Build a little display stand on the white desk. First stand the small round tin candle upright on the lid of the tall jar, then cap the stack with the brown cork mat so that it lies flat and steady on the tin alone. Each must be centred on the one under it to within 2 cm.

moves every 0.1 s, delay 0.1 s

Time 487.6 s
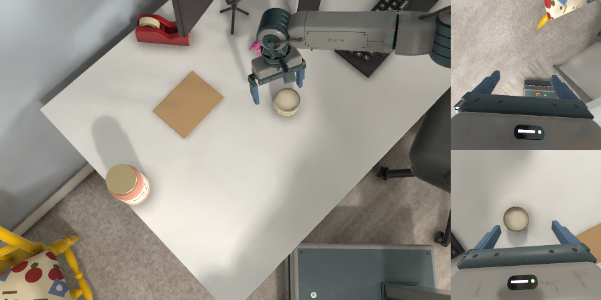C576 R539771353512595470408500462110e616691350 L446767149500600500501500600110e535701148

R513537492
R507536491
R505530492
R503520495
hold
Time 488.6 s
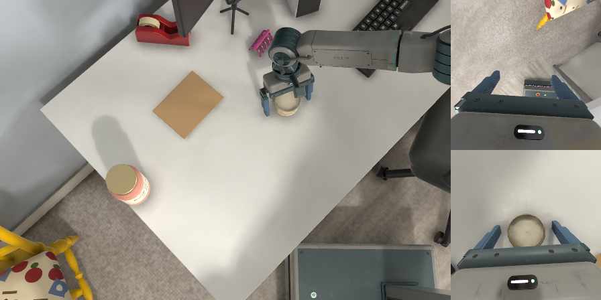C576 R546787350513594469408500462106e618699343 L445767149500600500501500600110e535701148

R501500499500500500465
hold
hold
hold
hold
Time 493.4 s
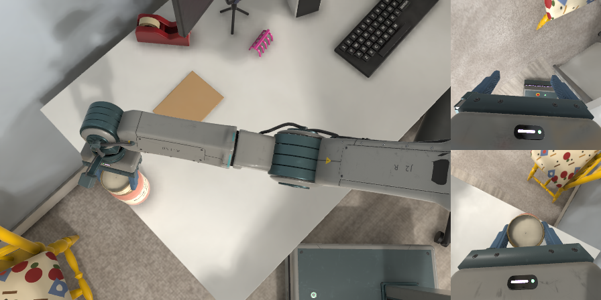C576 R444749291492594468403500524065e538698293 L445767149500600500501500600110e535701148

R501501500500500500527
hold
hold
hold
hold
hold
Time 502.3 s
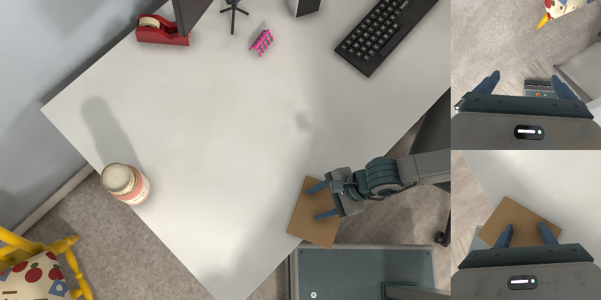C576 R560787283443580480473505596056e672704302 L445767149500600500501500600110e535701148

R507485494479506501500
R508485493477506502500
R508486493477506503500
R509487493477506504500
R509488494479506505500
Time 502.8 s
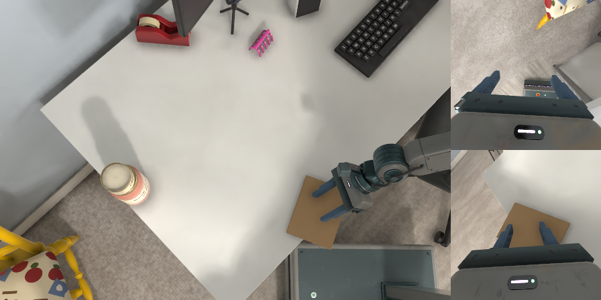C576 R562781280439570462480532593056e673698311 L445767149500600500501500600110e535701148

R509489495480506505500
R508490495481507506500
R508490495481507506490
R508490495481508507500
R510490495481509507500
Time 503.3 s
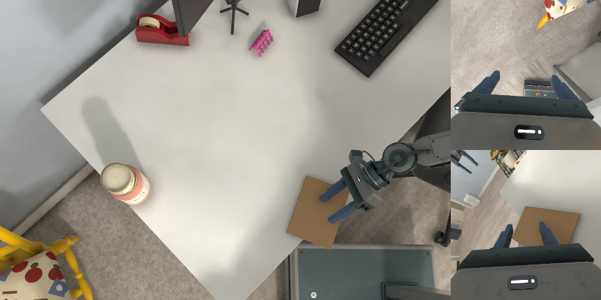C576 R566776278431554451484555582056e675694314 L445767149500600500501500600110e535701148

R510489496480511508500
R510490496480513509500
R510490497481514509500
R511492497481515509500
R511493498481515508500
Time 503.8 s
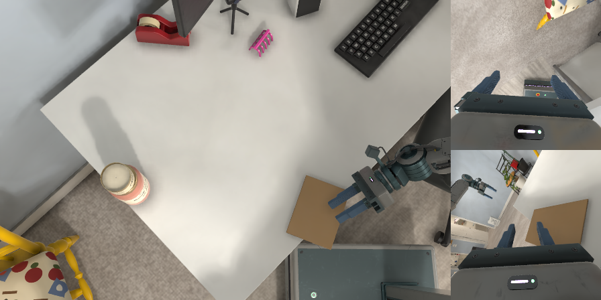C576 R570772276419532451489574567046e680693308 L445767149500600500501500600110e535701148

R511494498481516508500
R511495498482516507500
R512497498482517506500
R512498498483517506500
R513500499483518505500
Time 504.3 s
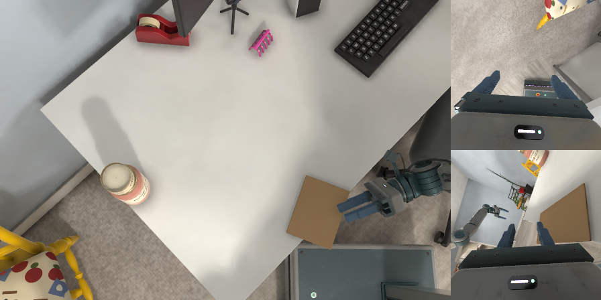C576 R574770275407513465494588548046e684695297 L446767149500600500501500600110e535701148

R512502499483518504500
R513505499483518504500
R513508499482518503500
R513511499482518503500
R513516499482518502500
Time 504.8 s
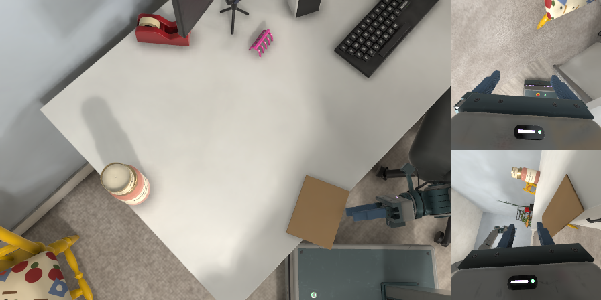C576 R579771275401502487498596526046e686697282 L446767149500600500501500600110e535701148

R513522499483518502500
R512533499483516501500
R510542499485514501500
R506542500489510500500
R503536500
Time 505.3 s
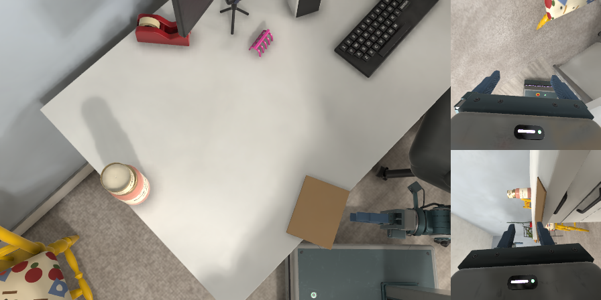C576 R583782275400499509499600504046e682703270 L446767149500600500501500600110e535701148

R501524500
R501513500499501500500
hold
hold
hold
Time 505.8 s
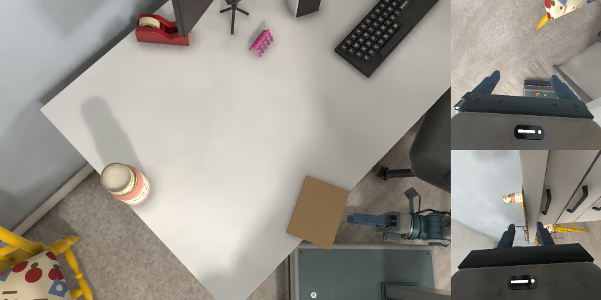C576 R584789275401500513500600500046e676708267 L446767149500600500501500600110e535701148

hold
hold
hold
R500502500
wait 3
R491501503
R482500505
R476500507500501500500
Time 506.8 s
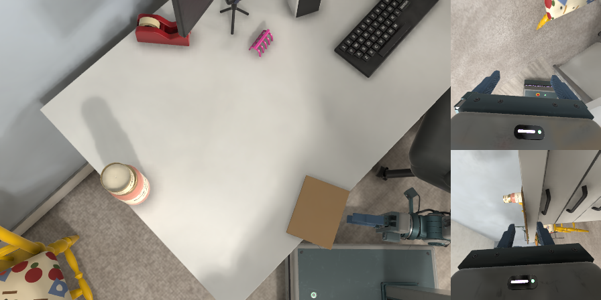C576 R583790275401500513500600500046e676709267 L446767149500600500501500600110e535701148

R475500506
R482500505
hold
hold
R500501500500500500460
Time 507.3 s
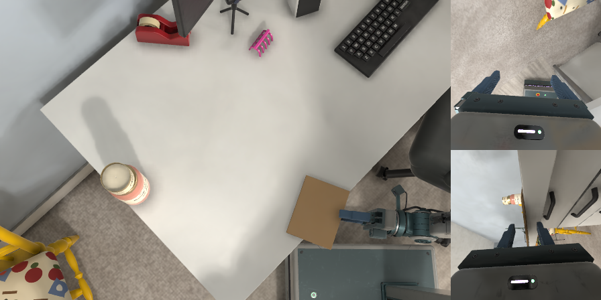C576 R575789277401500514500600500046e673711268 L445767149500600500501500600110e535701148

R500501500500500500460
R500501500500500500460
hold
R501501500500500500460
R501501500500500500479
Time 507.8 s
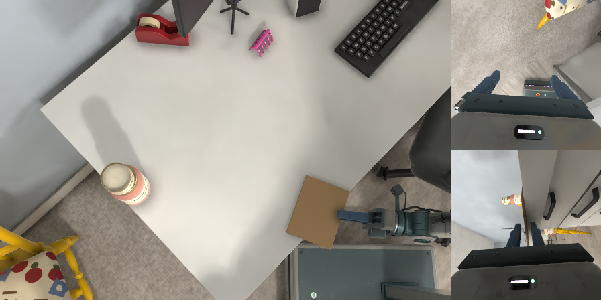C576 R575789277401500514500600500010e673711268 L446767149500600500501500600110e535701148

hold
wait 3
R501490500
R500478500
R497467501500499500500
R492460502500498500500
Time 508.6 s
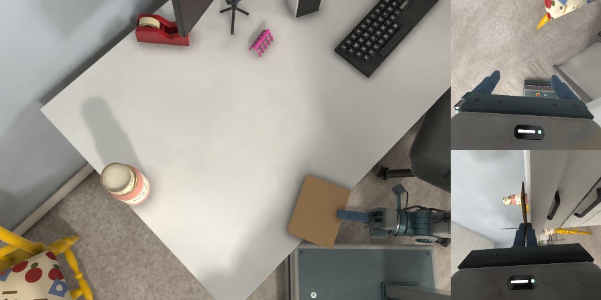C576 R575785277401500514500600500003e675709269 L445767149500600500501500600110e535701148

R480455504500495501500
R467452505500492501500
R455453507500489501500
R447455509500488500500
R441459510500487500500
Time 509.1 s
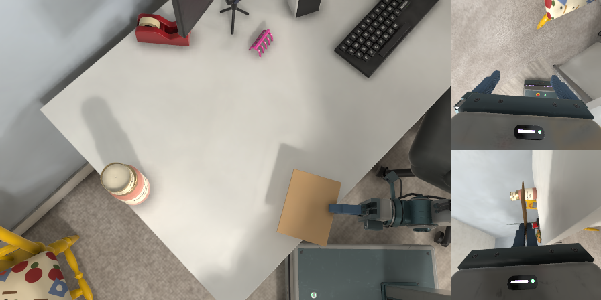C576 R563767279400500505500600500003e681703274 L446767149500600500501500600110e535701148

R437464511500487500500
R435468512500487500500
R433471512500488500500
R432473513500487500500
R432474513500487500500
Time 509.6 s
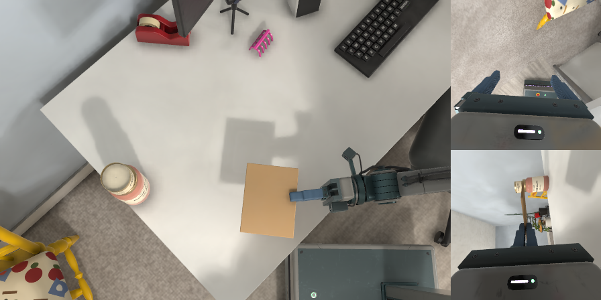C576 R538754283401500487500600500003e672708292 L445767149500600500501500600110e535701148

R433474513500487500500
R433474513500488500500
R433474513500488500500
R433474513500488500500
R432474513500487500500
